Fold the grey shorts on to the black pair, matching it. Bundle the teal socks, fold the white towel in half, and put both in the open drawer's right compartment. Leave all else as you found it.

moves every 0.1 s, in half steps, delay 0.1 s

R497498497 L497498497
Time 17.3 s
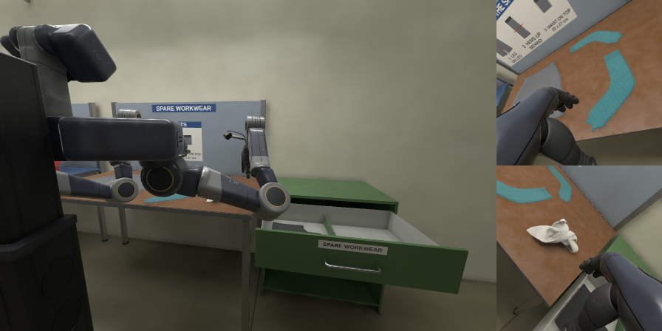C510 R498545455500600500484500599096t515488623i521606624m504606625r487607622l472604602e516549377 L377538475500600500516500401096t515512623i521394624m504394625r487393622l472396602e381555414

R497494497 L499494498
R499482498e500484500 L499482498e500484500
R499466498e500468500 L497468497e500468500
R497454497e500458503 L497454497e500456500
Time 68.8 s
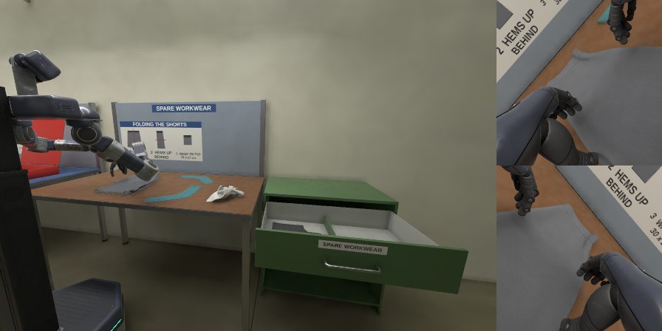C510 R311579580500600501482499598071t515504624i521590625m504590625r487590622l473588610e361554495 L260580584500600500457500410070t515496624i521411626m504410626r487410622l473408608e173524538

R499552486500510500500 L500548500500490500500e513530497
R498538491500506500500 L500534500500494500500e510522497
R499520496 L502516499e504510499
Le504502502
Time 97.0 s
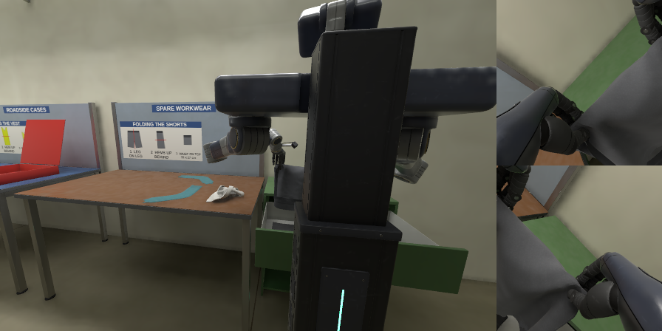C510 R597553510504597524494476597000t523544622i521560627m504554625r488548622l472550609e655535424 L548553520504597525461524411002t517461624i522443627m502445626r487451623l472451610e463525454

R502544509509500498500 L500544510509500498500e501532489
R502544509509500498500 L499546508510500500500e501530489
R502546509509500498500 L499546508509498498500e503532487
R503548507509500498500 L501546507509498498500e504534486
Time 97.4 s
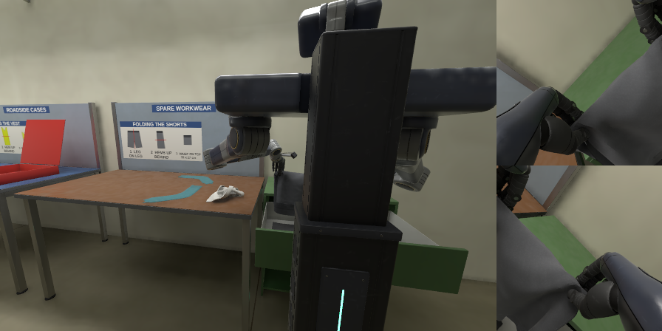C510 R597563513505595531494470595000t523544622i521560627m504554625r488548622l472550609e654542420 L548563522505595531461530413002t517461624i522442627m502445626r487451623l472451610e463532451

R502544506510500500500 L502544506509500498500
R501534504507500499500 L501536504507500499500
R500524503504500499500 L498522501506500501500
L499510498
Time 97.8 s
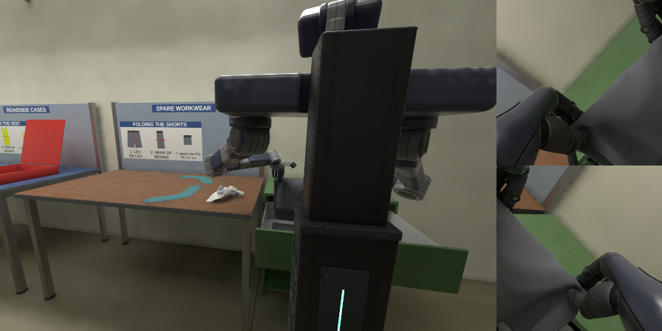C510 R597572515506593536494464593000t523544622i521560627m504554626r488548622l472550609e652548417 L549572524506593536462535415002t517461624i522442627m502445626r487451623l472451610e464538449

R500502497
hold
Li497526488
hold
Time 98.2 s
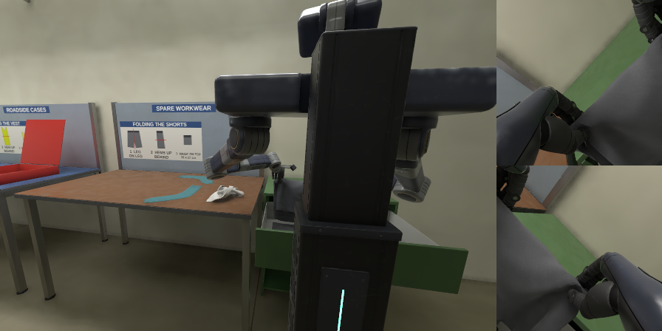C510 R597573515506593536494464593000t523544622i521560627m504554626r488548622l472550609e652548416 L548573524506593537462536415002t517461624i522442627m502445626r487451623l472451610e464539448

hold
R500496497
R502494499 L502496499
R502496499502502499500
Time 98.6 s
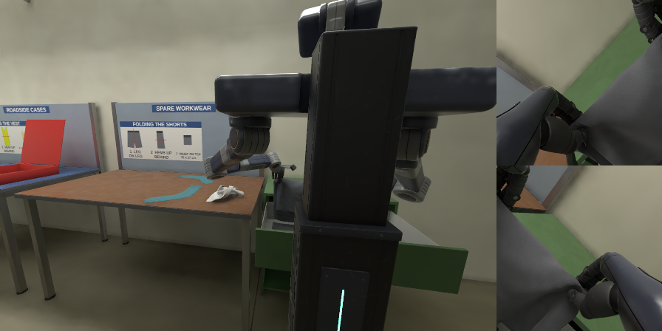C510 R597573515506593536494464593000t523544622i521560627m504554626r488548622l472550609e652548416 L549573525506593537462536415002t516460624i520442627m502445626r487451623l472451610e464539448

hold
hold
hold
hold
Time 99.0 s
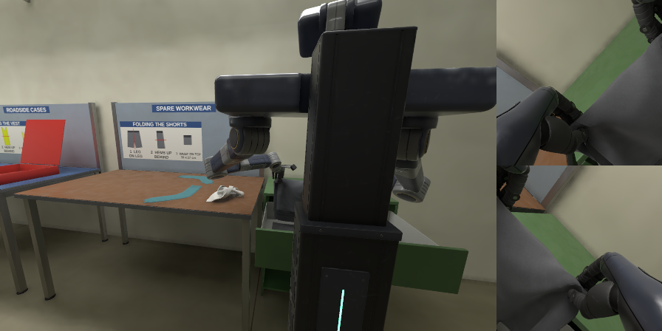C510 R598573515506593537494464593000t523544622i521560627m504554626r488548622l472550609e652548416 L549573525506593537462536415002t516460624i520442627m502445626r487451623l472451610e464538449

hold
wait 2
R499504498 L499504498
R500512497 L497512497502500499500
R499518496 L499518496
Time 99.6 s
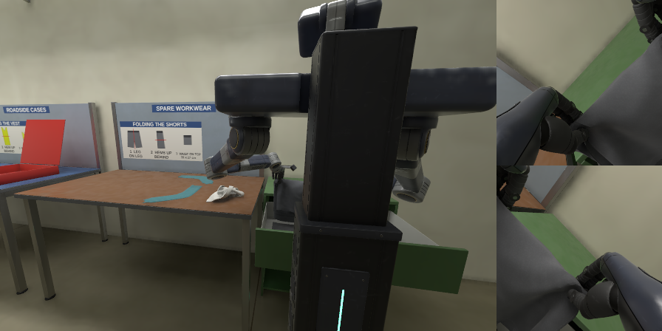C510 R598575515506593537494464593000t523544622i521560627m504554626r488548622l472550609e651549416 L549575525506593537462536415002t516460624i520442627m502445626r487451623l472451610e464540448

R498522494501498502500 L498522494
R498524494e498508491 L498524494
R499524493e498508494 L499524493
R501522492e497510493 L500524490
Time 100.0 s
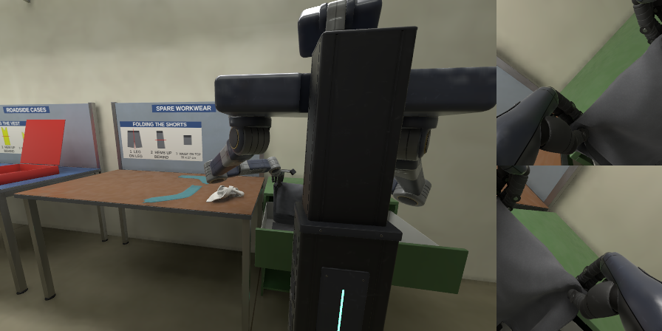C510 R597579514505593537494463593000t523544622i521560627m504554626r488548622l472550609e651551414 L549579524506593537462537415002t516460624i520442627m502445626r487451623l472451610e464542446

R498522488e494512489 L498522488
R499522486e494514487 L496522485
R497522484e496514485 L496522483
R498520481 L498520481
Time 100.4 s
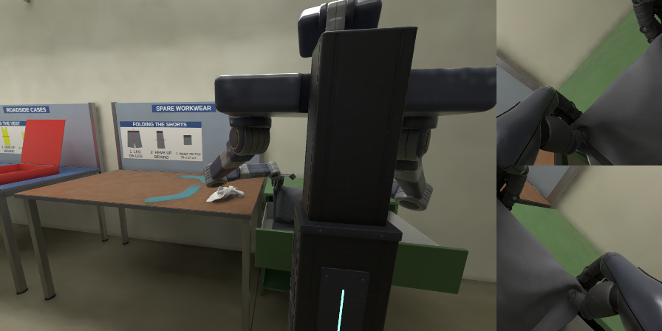C510 R597585512505593537494463593000t523544622i521560627m504554626r488548622l472550609e650554411 L548585522506593537462537415002t516460624i520442627m502445626r487451623l472451610e464546443

R498520481 L496520483
R498520481 L498520481e497512487
R498520481 L498518481e497510490
R496520480 L496520480e497512487
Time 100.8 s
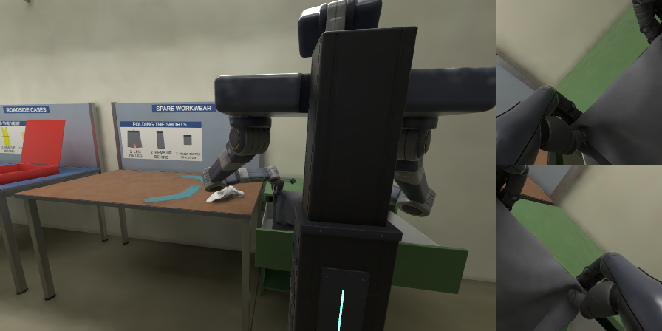C510 R596590508505593537494463593000t523544622i521560627m504554626r488548622l472550609e649557407 L548590518506593537462537415002t516460624i520442627m502445626r487451623l472451610e464549440

R496518480 L496520480
R496518480 L496518480
R498518478 L496518480
R497516477 L496516480
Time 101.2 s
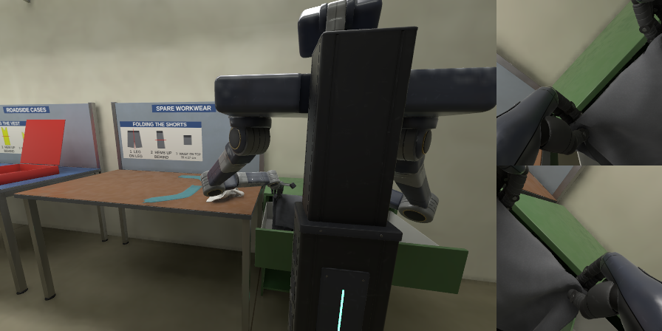C510 R596595504505593537494463593000t523544622i521560627m504554626r488548622l472550609e647561401 L547595513506593537462537415002t516460624i520442627m502445626r487451623l472451610e463553435

R497514477 L497516477
R497514477 L497514477
R498514478 L497514477497500500500
R495514475497500500500e500502487 L495512475
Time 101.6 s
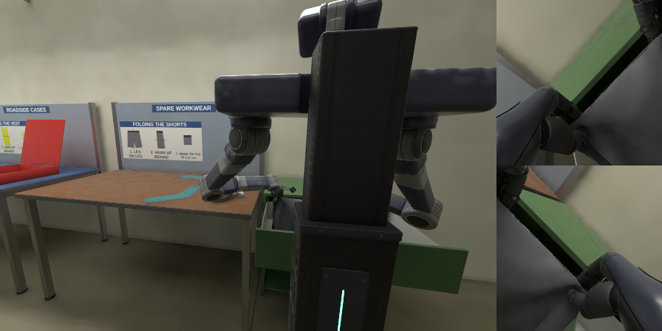C510 R595598499505593537494463593000t523544622i521560627m504554626r488548622l472550609e646564396 L546599509506593537462536415002t516460624i520442627m502445626r487451623l472451610e462556431

R495512475 L495512475
R497510474497500500500 L497512474498500501500
R497510474 L497510474
R497508474497502500500 L496508473497500500500
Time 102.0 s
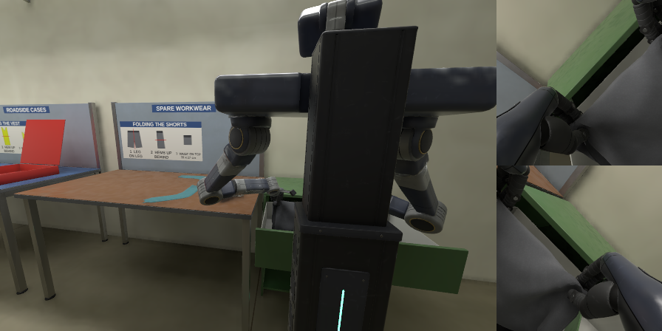C510 R594601494505593535493465593000t523544622i521560627m504554626r488548622l472550609e646565392 L545601503506593536461535415002t516460624i520442627m502445626r487451623l472451610e462558426

R497508474 L494508474e491502489
R495506478498500501500 L496508480498500501500e495500494
R499504486 L497504487498500501500
R499500493 L498500491
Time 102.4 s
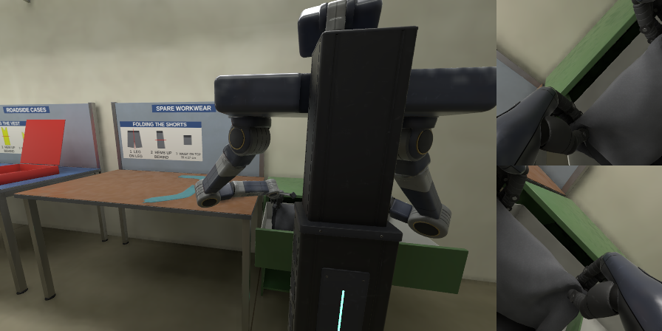C510 R593603490505594534494466594000t523544622i521560627m504554626r488548622l472550609e645566389 L544603499506594534461534414002t516460624i520442627m502445626r487451623l472451610e460559424

hold
hold
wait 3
L502500499
hold
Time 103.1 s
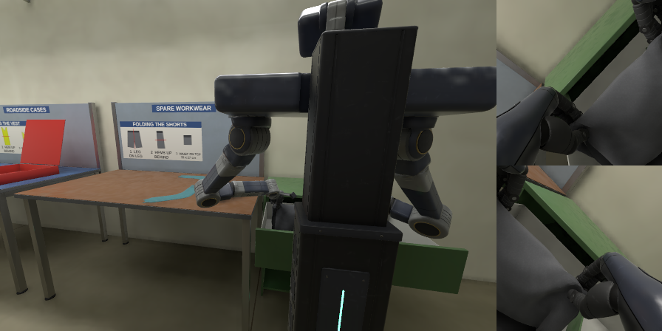C510 R593603489505594534494466594000t523544622i521560627m504554626r488548622l472550609e645566388 L544603499506594534461533414002t516460624i520442627m502445626r487451623l472451610e460559424

hold
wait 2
R501502492 L498502491
R500506484497500500500 L497504484497500500500
R498508478493500501500 L496508480494500502500
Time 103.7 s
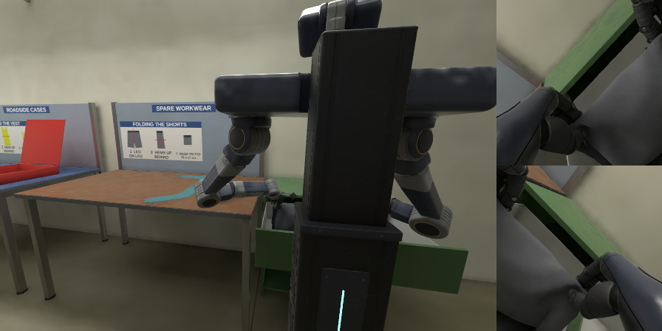C510 R593604488505594534494467594000t523544622i521560627m504554626r488548622l472550609e646566387 L544604498506594534461533414002t516460624i520442627m502445626r487451623l472451610e460559423

R497512477493500501500 L497512477494500502500
R498514476493500501500 L495512475493500501500
R498514476493500501500 L495514475493498501500
R497516477493500501500 L495514478494498502500
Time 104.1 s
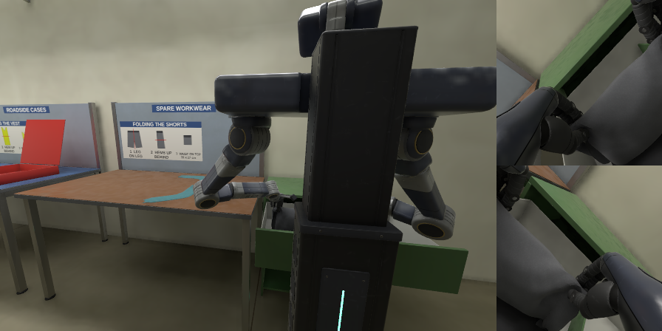C510 R593607483504596528494472596000t523544622i521560627m504554626r488548622l472550609e646566386 L543607493505596529461528412002t516460624i520442627m502445626r487451623l472451610e459560421

R497518477493500501500 L497516477494500502500
R499518480 L496518480493500501500
R498518481496500501500 L498518481493500501500
R498518481493500501500 L498520481494500502500
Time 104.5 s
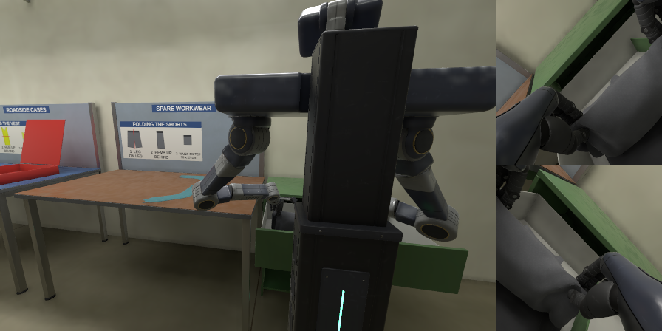C510 R592611479504597524494476597000t523544622i521560627m504554626r488548622l472550609e647566384 L543611488504597524461524411002t516461624i520442627m502445626r487451623l472451610e459560419

R498520481493500501500 L496520483494500502500
R498522481494500499500 L496522483494500499500e497498500
R496522483496500501500 L496522483494500499500
R497522484496500501500 L496522483494500502500
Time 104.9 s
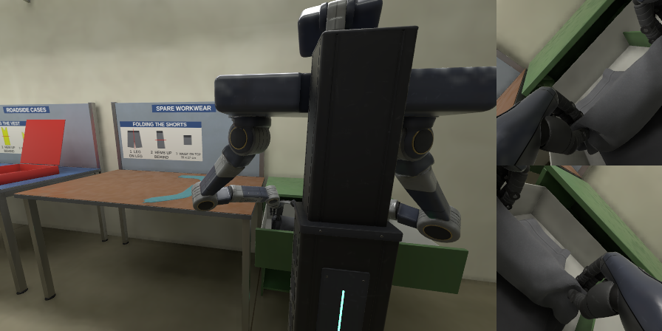C510 R591616475503598519494481598000t523544622i521560627m504554626r488548622l472550609e647566382 L542616484504598520461519410002t516461624i520442627m502445626r487451623l472451610e458560418

R497522484493500501500 L499524483494500502500
R499524483493500501500 L497524484496500501500
R499524483496500501500 L497522484494500499500
R497522484496500501500 L497522484493500501500
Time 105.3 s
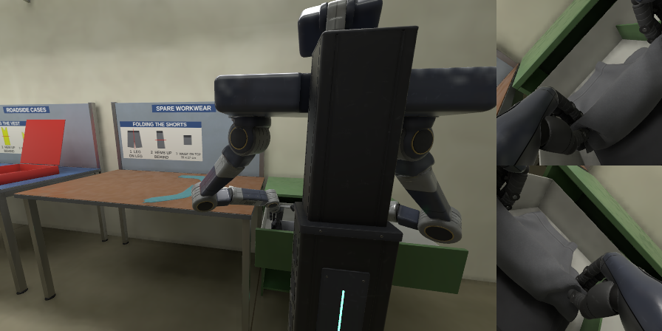C510 R591621472503599515494485599000t523544622i521560627m504554626r488548622l472550609e647566382 L542621481503599516461516409002t516461624i520442627m502445626r487451622l472451610e458561417

R497522484493500501500 L497522484494500502500
R497522484493500501500 L497522484494500502500
R497522484493500501500 L497522484493500501500
R497522484494500502500 L497524484493500501500
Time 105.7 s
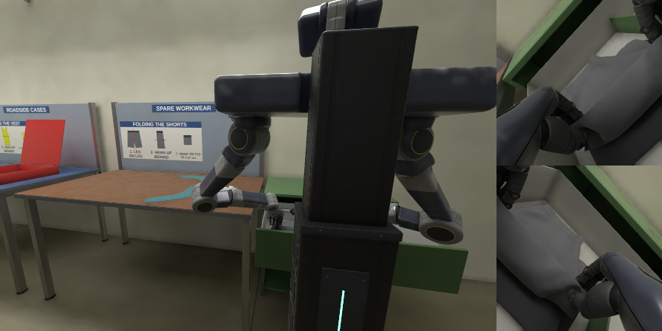C510 R590627468502599510494490599000t523544622i521560627m504554626r488548622l472550609e646566381 L541626478502599511461511409002t516461624i520442627m502445626r487452622l472451610e459561417

R497524484494500502500 L497524484493500501500
R500524484493502501500 L497522484493500501500
R499522486494500499500 L499522486494500502500
R498518488496500501500 L498518488496498501500
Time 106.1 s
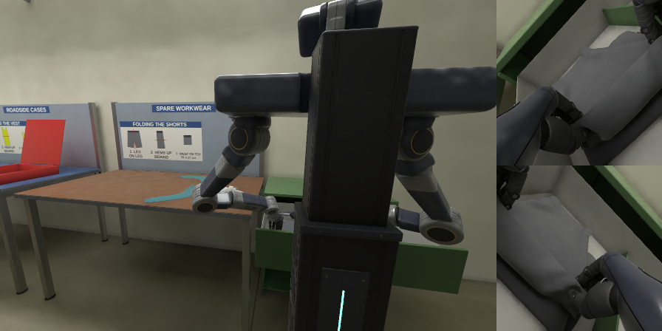C510 R590632465501600505495495600000t522544622i521560627m504554626r488548622l472550609e646566381 L540632474501600505460505408002t516461624i520442627m502445626r487452622l472451610e459562416

R499512493497500500500 L498512491
R501506494 L499506496498500501500
hold
hold
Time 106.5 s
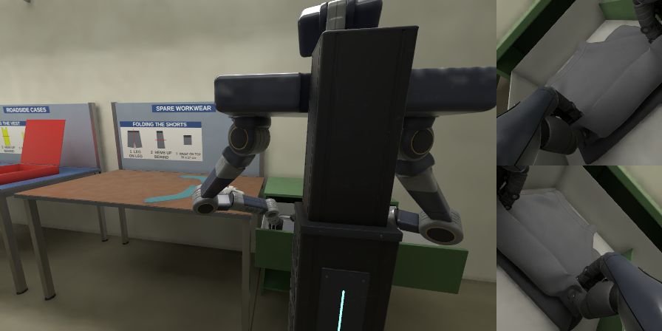C510 R589634463501600504494496600000t523544622i521560627m504554626r488548622l472550609e646566381 L540634473500600504461504408002t516461624i520442627m502445626r487452622l472451610e460563416

hold
R500502500498502501500t497524487i499477490m501492495r499503500l499502501 Lt503469484i499521490m502509495r500498500l499497500
Rt494502498i500495497m500507499r499515502l497513502 L499496498t500492496i500503497m502494499r499489501l497487502
R499500498t493476502i501516499m500518500r498533502l498526502 L499496496500500497500t497519501i499484500m501482500r498470502l498473502
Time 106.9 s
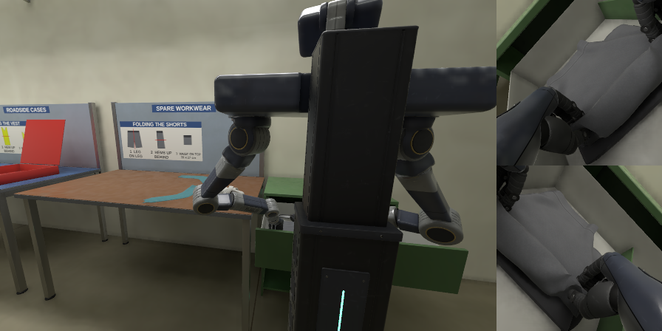C510 R589634463500600503495497600000t521544622i519560627m504557625r487552622l471554610e646567381 L540634473500600504461503408004t519462624i526443626m503443626r487448623l471447610e460562416

R498498494t494467503i502519499m500521500r500530500l500528500 L499496493t496529501i496475500m501479500r499471500l502473500
R498496491t495465501i501523499m500517500r501519498 L499496493500500500500t498531500i497474499m500483500r501482498l502481498
R498496491t498483500i500512499m500513500r501507498l502509498 L499496493t500516499i499487499m500487499r502492497l502491498
R499496493t499496500r501503499l502506498 L499498493t500504499m500493499r502495499l501493499
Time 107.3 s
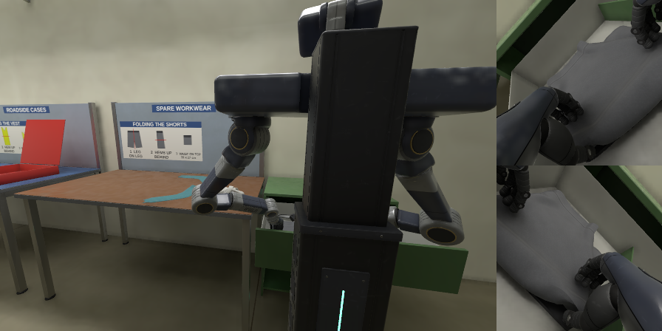C510 R589634462500600503495497600057t515509624i521583625m504579625r487582622l471581610e646566381 L540634472501600504461504408057t515491624i521416625m504421626r487420622l471419610e459562415

R499498493 L498500491t500499500i500501500
R498500491t501502500m500501500 L498500491i500501500r500498500
R498500491 L498498491
R499498493 L499498493
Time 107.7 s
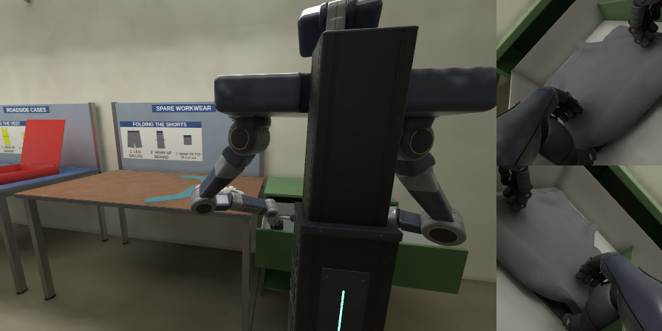C510 R589634461500600503495497600058t515511624i521583625m504583625r488584622l472586609e646566380 L540634470501600503461504408058t515490624i521417625m504417625r488417622l472414610e458562414

R501496492 L499498493
R498498491 L498498491
R498498491 L498498491
R498498491 L499498493
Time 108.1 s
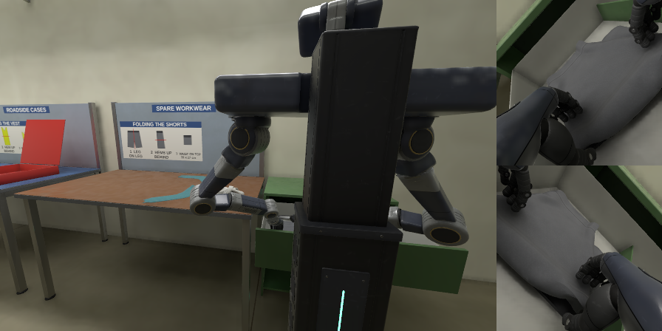C510 R588634459500600503495497600057t515511624i521583625m504583625r488584622l472586609e647566379 L540633469501600504461504408058t515490624i521417625m504417625r487417622l472414610e458562414

R499498493 L499498493
R499496493 L498496491
R498496491 L498496491
R498496491 L498496491
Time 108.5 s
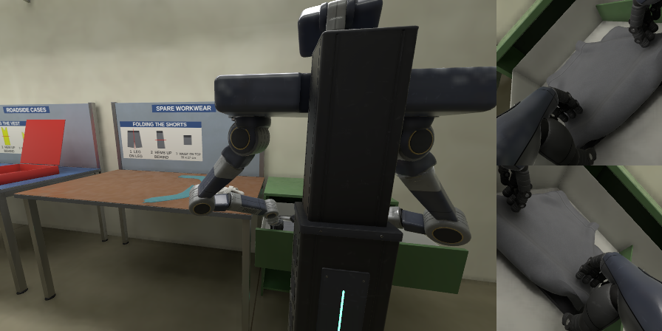C510 R588633458500600503495497600057t515511624i521583625m504583625r488584622l472586609e648565379 L539633467501600504461504408058t515490624i521417625m504417625r487417622l472414610e457562413

R498492491 L500492490
R498488488 L500488490
R498484488 L497484490
R498476491 L497476490
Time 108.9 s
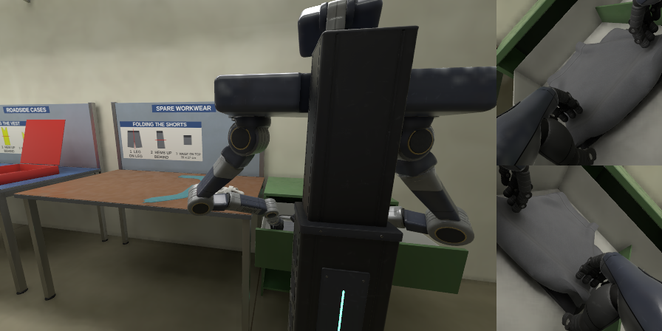C510 R588631456500600503495497600057t515511624i521583625m504583625r488584622l472586609e649565378 L539630465501600504461504408058t515490624i521417625m504417625r487417622l472414610e456561412

R499466493 L498468491
R501452494 L501452494
R500438497 L500438500e487482519
R501424504 L501424504
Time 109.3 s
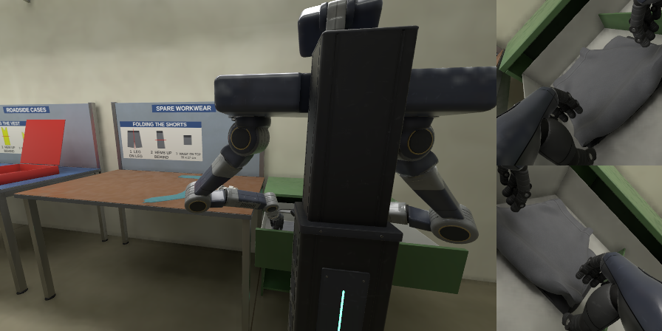C510 R588620455500600503496497600057t515511624i521583625m504583625r488584622l472586609e651563378 L539620464501600504461504408058t515490624i521417625m504417625r487417622l472414610e453558414

R500416510 L502414509
R501412514 L503410513
R502410519 L502410519
R503410523 L503410523
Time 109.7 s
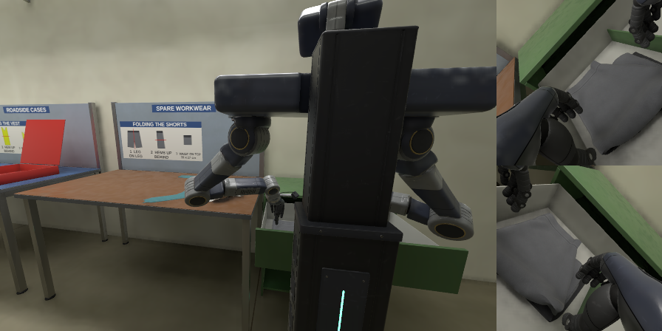C510 R588604458500600503495497600057t515511624i521583625m504583625r488584622l472586609e652562380 L539603467501600504461504408058t515490624i521417625m504417625r487417622l472414610e452555418

R505412525 L506412523e508482545
R505424522i500499500 L504424520
R503442516 L503442516
R501468507 L502468509
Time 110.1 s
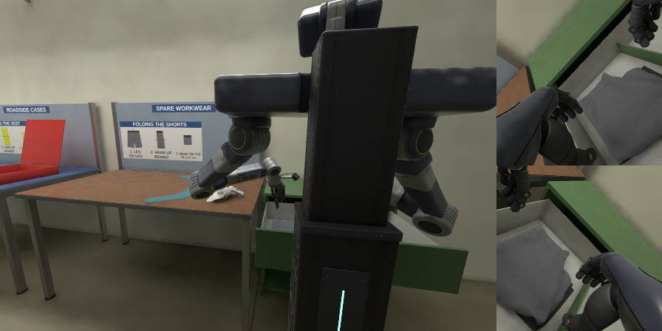C510 R589586463500600503495497600057t515511624i521583625m504583625r488584622l472586609e648564388 L540586472501600503461504408058t515490624i521417625m504417625r487417622l472414610e454552426

L501488502
R500498500
hold
hold
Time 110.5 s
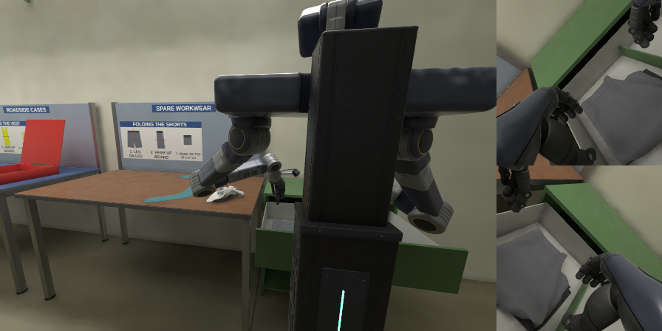C510 R589583464500600503495497600057t515511624i521583625m504583625r488584622l472586609e648564391 L540583473501600503461504408058t515490624i521417625m504417625r487417622l472414610e454551429

hold
L499500498
R500500497
hold
R502500499
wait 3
R500512497t500509500i500491500m500491500r500492500l500490500e504496499 L499496498
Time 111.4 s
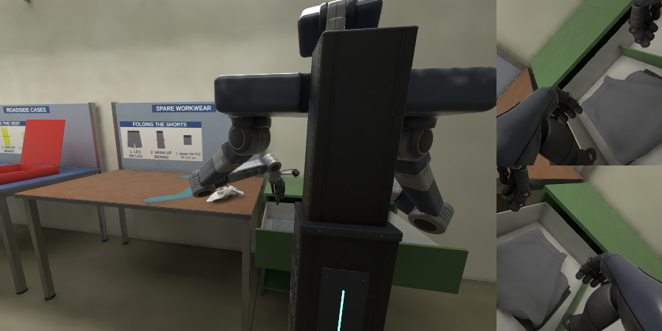C510 R589584464500600503495497600057t515511624i521583625m504583625r488584622l472586609e648564391 L540583473501600503461504408058t515490624i521417625m504417625r487417622l472414610e454551428

R500524497t500512500i500488500m500488500r500488500l500487500 L499494498
R500536497500502500500t500512500i500488500m500488500r500488500l500487500 L499490498498500501500
R502544496t500510500i500489500m500487500r500488500l500488500 L497486500
R502548496497502500500t500509500i500491500m500494500r500495500l500495500 L494482499
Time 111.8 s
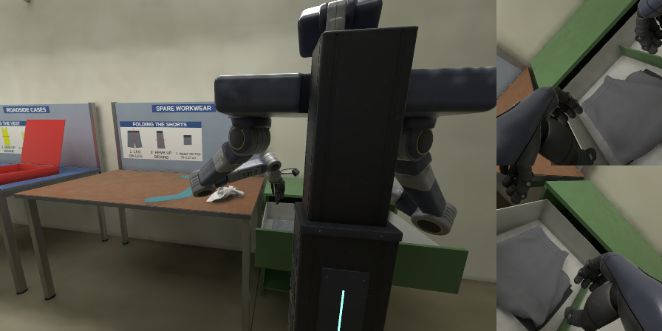C510 R589590464500600503496497600033t515522624i521570625m504570626r488571622l472572609e649564387 L540582473500600503461503408058t515490624i521417625m504417625r487417622l472414610e454550430

R502548496t500508500i500496500m500494500r500494500l500495500 L492480499498502501500
R502548496t500503500i500497500r500496500 L490478500
R502548496500502500500t500501499i500499500m500498499 L488476502497500500500
R501548494t501510497i500493499m500496499 L487476500
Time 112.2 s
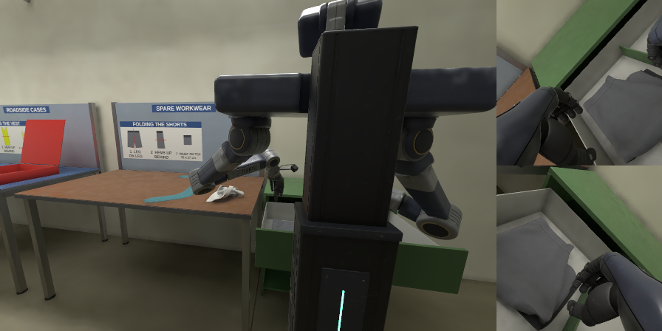C510 R590601463501600501497499600018t515530624i521563625m504563626r488564622l472565609e648565383 L538577473500600502460502408058t515490624i521417625m504417625r487417622l472414610e453548431

R501548494498502501500t500503499i500499499m500498499 L486474501e489482506
R502546493t500509498i500496499m500497499 L486472501
R502546493t499496502i500503501m500502501 L483470501498500501500
R502548493500502500500m500502501 L478468502
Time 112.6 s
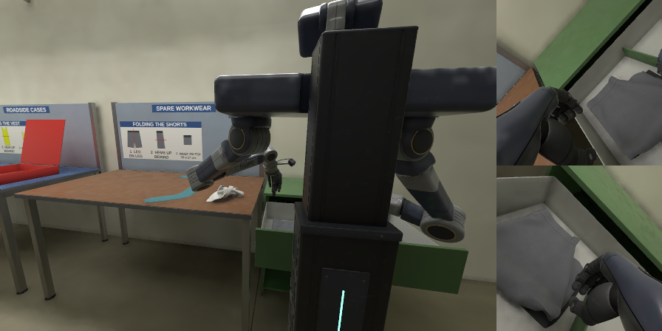C510 R590612462500600501498499600007t516537622i521559624m504560624r488563622l472565609e649565381 L535571474500600501460501408058t515490624i521417625m504417625r487417622l472414610e451545432

R501548492500504500500 L476464502
R500546490500504500500 L471460503
R501546489500504500500 L470458504
R502546490 L470460504
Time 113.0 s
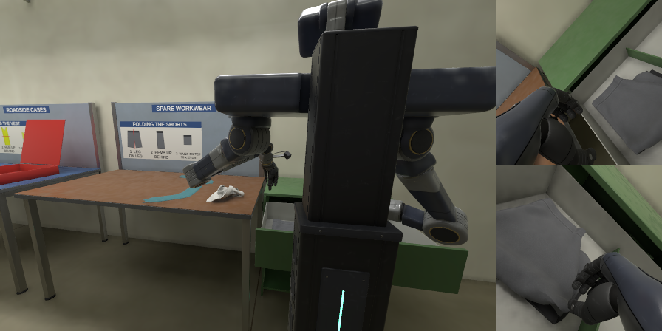C510 R591623460500600500501500600015t515532625i521562625m504562625r488563622l472565609e647566379 L529563475500600500460500408058t515490624i521417625m504417625r487417622l472414610e447541431

R498544491500502500500 L470460504e481474495
R498540491 L471460506e481472495
R500538490 L473460504
R501530492 L478468502
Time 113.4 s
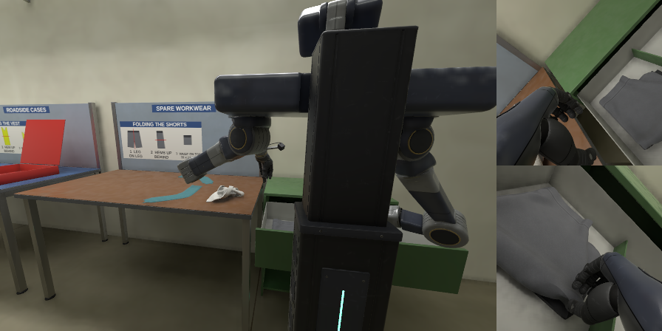C510 R590632459500600500502500600015t515532625i521562625m504562625r488563622l472565609e645567377 L522554476500600500460500408058t515490624i521417625m504417625r487417622l472414610e443535430

R499518496 L486480501
R500508497 L494490499
R500502497 L499496498
hold
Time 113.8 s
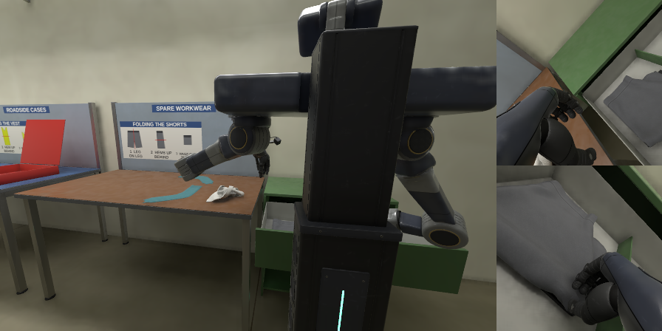C510 R590636458500600500502500600015t515532625i521562625m504562625r488563622l472565609e645567377 L519551477500600500460500408058t515490624i521417625m504417625r487417622l472414610e442534429

hold
hold
R500482500t500492500i500508500m500508500r500507500l500508500
R500460500t500484500i500519500m500514500r500510500l500513500
R500440500i500515500m500514500r500510500l500513500
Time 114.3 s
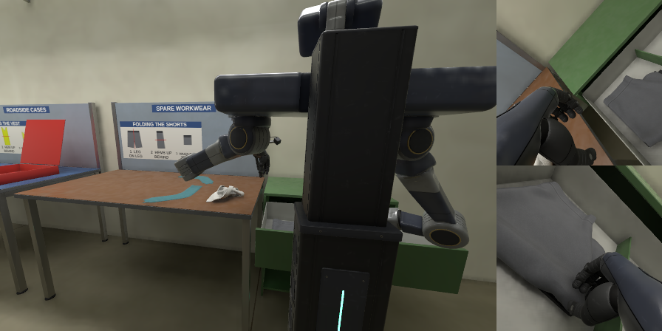C510 R590633458500600500502500600024t515528625i521567625m504566625r488567622l472569609e645567377 L519551477500600500460500408058t515490624i521417625m504417625r487417622l472414610e442534429

R501428502500498500500i500508500r500509500l500508500
R503422507500492500500
R505420509500486500500i500499500
R510418512500484500500
